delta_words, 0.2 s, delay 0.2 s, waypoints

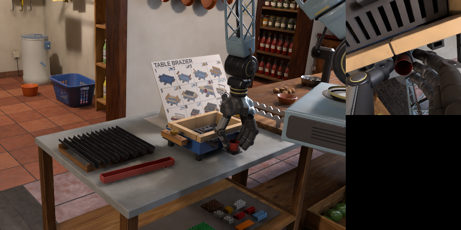R 248 537 1276, 3 100 3, 95 -4 32, 35, tips 0 -30 176, 30 27 178, 0 28 179, -30 27 178. Base. Camera 599, 2 33 94, 100 -5 0

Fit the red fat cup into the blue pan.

R right 0 tipaway 0 open 6t500496500i500503500m500504500r500503500 B500500500
